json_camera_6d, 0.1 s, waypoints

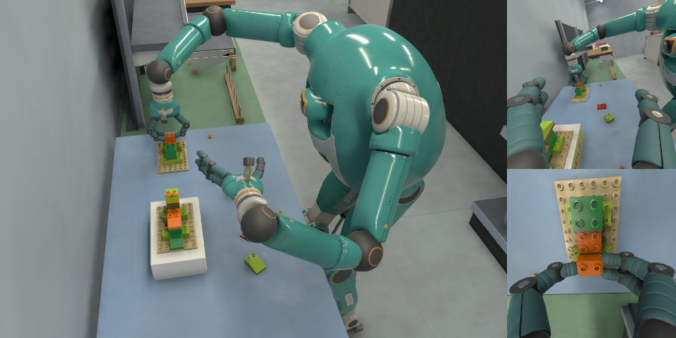R -270 -99 1485, 2 78 62, -99 12 -12, 26, tips 0 -23 129, 12 20 130, -12 19 130. L -53 -20 1083, -27 -55 79, 94 3 34, 126, tips 0 75 145, 12 -74 147, -12 -74 147. Base. Camera 907, 0 -78 -63
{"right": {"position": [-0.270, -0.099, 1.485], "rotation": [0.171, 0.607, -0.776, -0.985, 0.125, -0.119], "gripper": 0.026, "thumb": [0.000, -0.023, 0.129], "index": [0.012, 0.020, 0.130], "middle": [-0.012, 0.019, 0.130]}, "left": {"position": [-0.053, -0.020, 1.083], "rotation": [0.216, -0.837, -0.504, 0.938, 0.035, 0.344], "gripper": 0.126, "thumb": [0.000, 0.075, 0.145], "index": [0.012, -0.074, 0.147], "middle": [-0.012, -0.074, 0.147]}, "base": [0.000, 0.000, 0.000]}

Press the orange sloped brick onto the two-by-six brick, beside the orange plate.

{"right": {"position": [-0.270, -0.094, 1.487], "rotation": [0.170, 0.607, -0.776, -0.985, 0.124, -0.119], "gripper": 0.011, "thumb": [0.000, -0.005, 0.119], "index": [0.012, 0.005, 0.123], "middle": [-0.012, 0.005, 0.124]}, "left": {"position": [-0.052, -0.020, 1.082], "rotation": [0.216, -0.836, -0.504, 0.938, 0.035, 0.344], "gripper": 0.126, "thumb": [0.000, 0.075, 0.145], "index": [0.012, -0.074, 0.147], "middle": [-0.012, -0.074, 0.147]}, "base": [0.000, 0.000, 0.000]}
